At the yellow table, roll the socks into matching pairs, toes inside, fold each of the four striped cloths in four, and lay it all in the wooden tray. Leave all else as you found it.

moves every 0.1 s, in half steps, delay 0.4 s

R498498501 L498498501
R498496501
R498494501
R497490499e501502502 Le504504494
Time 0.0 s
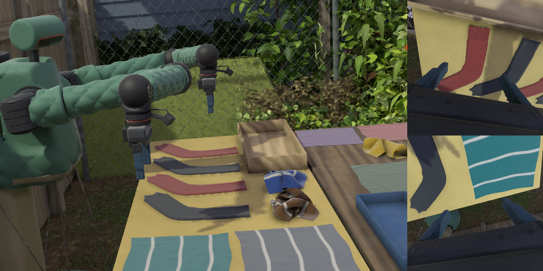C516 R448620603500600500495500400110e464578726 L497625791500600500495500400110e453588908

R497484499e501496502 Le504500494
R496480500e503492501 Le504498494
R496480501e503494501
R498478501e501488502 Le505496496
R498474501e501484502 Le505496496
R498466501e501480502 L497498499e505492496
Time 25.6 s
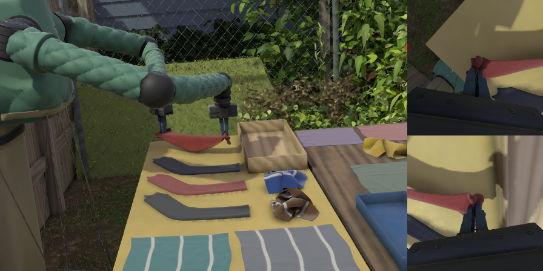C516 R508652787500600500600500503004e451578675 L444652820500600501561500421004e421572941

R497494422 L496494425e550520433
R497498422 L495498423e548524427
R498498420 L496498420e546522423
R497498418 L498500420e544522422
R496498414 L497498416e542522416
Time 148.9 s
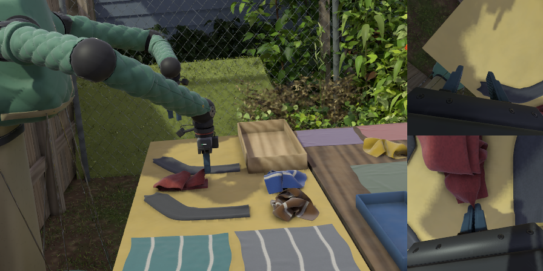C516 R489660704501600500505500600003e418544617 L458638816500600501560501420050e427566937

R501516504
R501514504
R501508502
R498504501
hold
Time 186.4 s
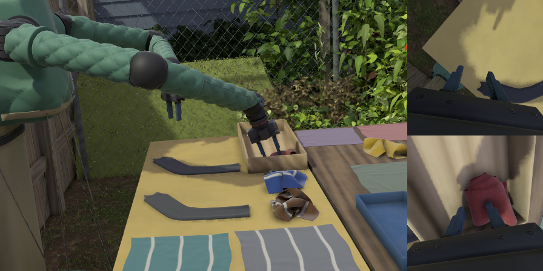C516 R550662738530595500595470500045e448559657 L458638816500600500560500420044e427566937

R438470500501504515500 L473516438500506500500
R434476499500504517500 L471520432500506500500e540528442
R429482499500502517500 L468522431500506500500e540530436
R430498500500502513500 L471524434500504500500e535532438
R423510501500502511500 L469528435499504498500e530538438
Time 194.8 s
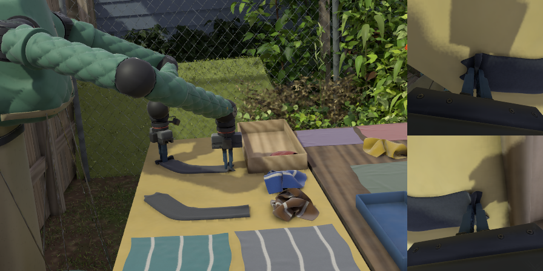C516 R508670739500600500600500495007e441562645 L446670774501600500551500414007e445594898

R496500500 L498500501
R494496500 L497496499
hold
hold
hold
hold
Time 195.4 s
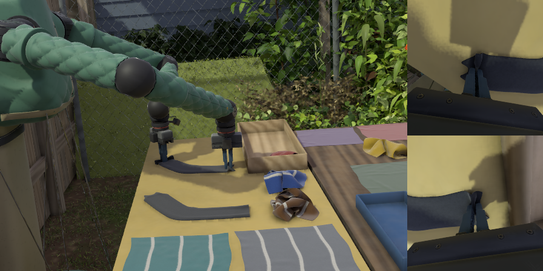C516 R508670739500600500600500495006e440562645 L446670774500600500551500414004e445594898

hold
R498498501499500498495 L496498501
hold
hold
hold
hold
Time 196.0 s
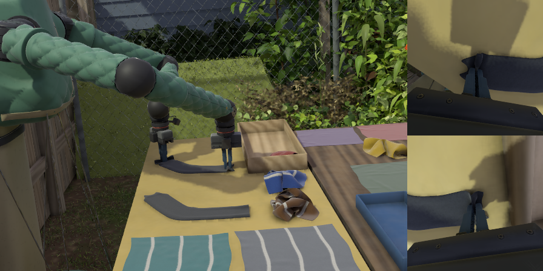C516 R508670739500600500600500495006e440562645 L446670774500600500551500414004e445594898

hold
R495476498 L495478498
R492454495500502500500 L492456495
R488432485 L489434487
R485426476e489466476 L488426479e524472478
R486426469500502500500e486466473 L488426473
R486432462e483468472 L487432466
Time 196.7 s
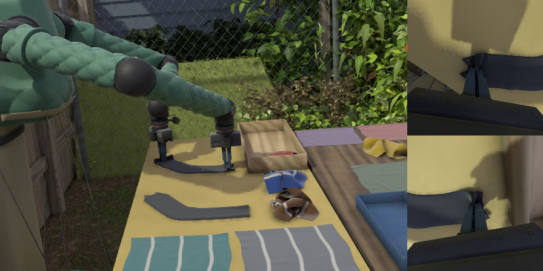C516 R508667738501600500600499495004e440561644 L445667773500600500551500414004e445593898

R485442454 L488442457
R486444445 L489444447
R486446433 L489448436
R485450425 L487452426
R485460420e459482458 L488462421e528490415
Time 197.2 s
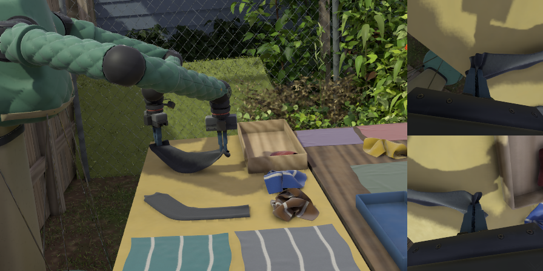C516 R504649730501600500600499493004e435551635 L443649767500600500551500414004e451587892

R487470419e460484461 L488470421499500498500e524494414
R489482423e462492465 L491482424e516502417
R489490425e463500469 L489492425e511508419
R491494424e467500474 L492496426
R492494420 L492496422
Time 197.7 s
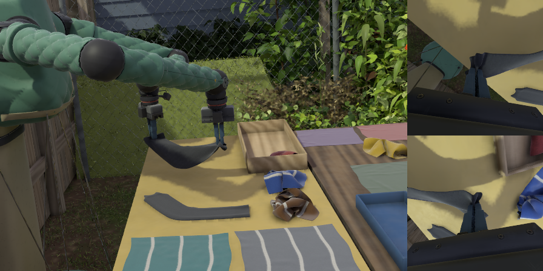C516 R502638711501600500600499493004e423545621 L440638748500600501551501414004e459585874

R492496420 L492496420
R492496420 L492496420
R492496420e466500478 L490496421e498500415
R491494418e466498478 L491496418e496498414
R493494417e467500480 L493496417e493498411
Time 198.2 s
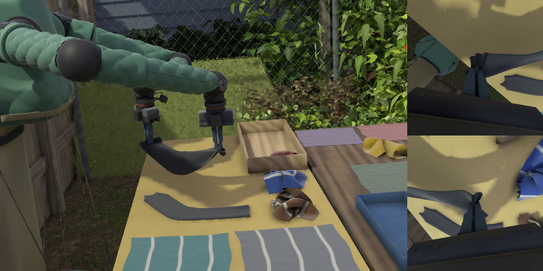C516 R500636690500600500600500493004e410542610 L439636727500600500551500414004e462586852

R491498418e468504482 L491498418e489504412
R492496420e470504483 L491496418e487502413
R490496416e471504485 L490496416e484500412
R491496418e474504486 L492498420e483498414
R491498418e477504489 L492498422e479498416
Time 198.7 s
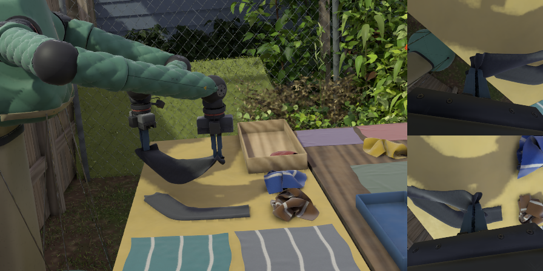C516 R498636670500600500600500493004e398541602 L438636707500600501551500414004e462586830

R492498420 L492498420e477498415
R490500421 L492500422e473498416
R490502421 L492502420e471498415
R489502419 L492502420e467496412
R490502421 L492504422e465496417
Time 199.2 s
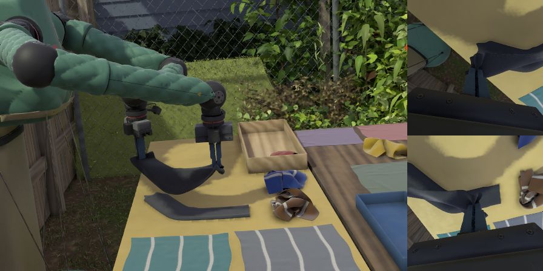C516 R497636645500600500600500493004e387541597 L436637683500600501551501414004e459585808

R490502421 L493504424e462494416
R492502439 L493504441
R495500459 L494502460
R496498482 L498498484
hold
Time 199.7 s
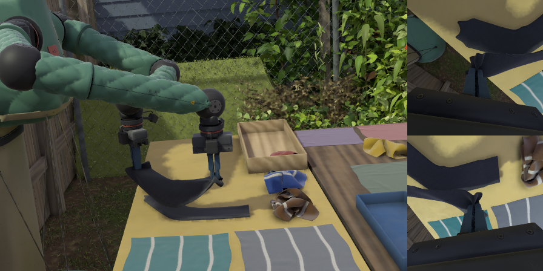C516 R495638623500600500600500493004e379541593 L435638661500600501551501414004e452584788

L499496503
R499494503
hold
hold
hold
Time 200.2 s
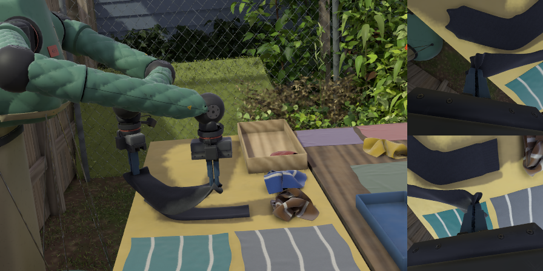C516 R494639616500600500600500493004e376541592 L434639653500600500551500414004e448583780

R502502510 L503502509
R506508517 L506510517
R512516526 L511516524500502500500
R515520529 L512520527
R516524532 L516524530
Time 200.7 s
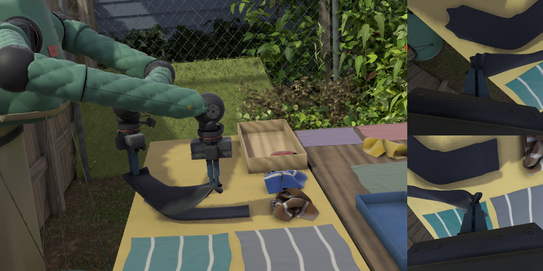C516 R494639615500600500600500493004e376541592 L434639653500600500551500414004e448583779

R514522533 L516526532
R514522531 L514524531
R516522530e544512520 L514522531
R515524529 L515524529
R515524529 L515524529
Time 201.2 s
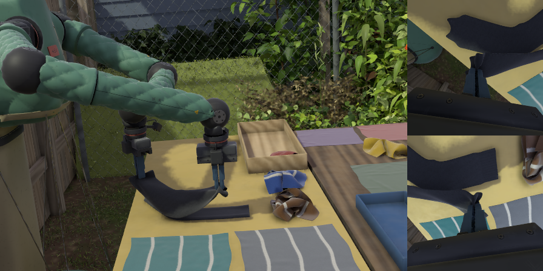C516 R498644621500600500600500493004e381543594 L438644659501600500551500414004e450586785

R512528527 L515528529e502510512
R512528527 L512530527
R512528526 L511530524
R510532522 L511532524
R508534521 L508532521
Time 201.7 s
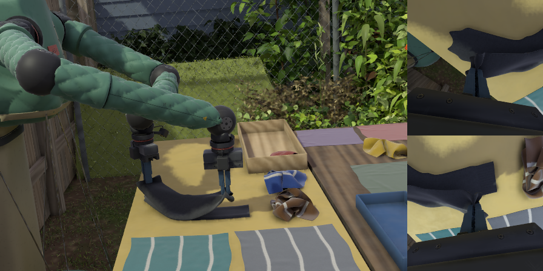C516 R502652629500600500600500493004e389545598 L442652667500600500551500414004e451589792

R507532519e534520522 L506534517
R506534515e536520523 L506536515
R505534513 L506536515
R502528510 L502528512
R500518506 L500518506
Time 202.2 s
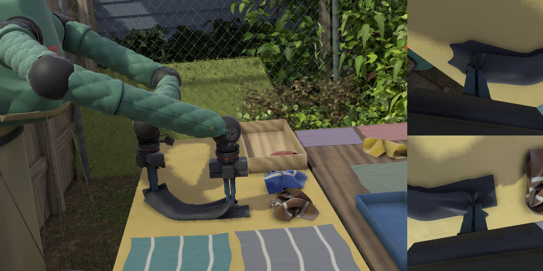C516 R506661635500600500600500493004e395550601 L445661672500600500551500414004e452593798

R498508505 L499508503
hold
L499498503
hold
R499498503500500500540 L499498503500500500540
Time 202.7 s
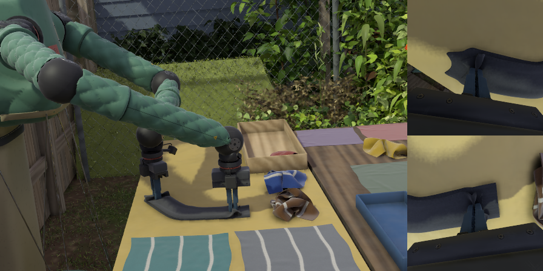C516 R507669637500600500600500493004e399553604 L446670675500600500551500414004e451597800

R504496500500500500540 L496498508500500500540
R513496500500500500540 L491498516500500500540
R520496501500500500531 L487498522500500500540
R522496501 L487498522
R517496500 L489498517
L493498511
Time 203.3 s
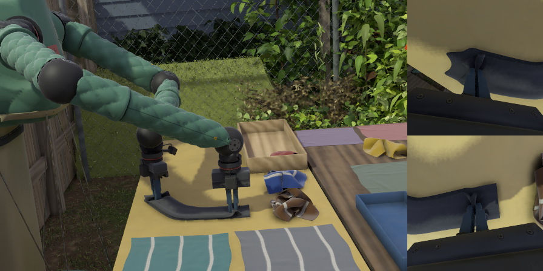C516 R507669637500600500600500493005e400553604 L446670675500600500550500414004e451597801

hold
hold
R498492501 L496494501
R498474501 L498476501
R499452503500502500500 L499454503500502500500
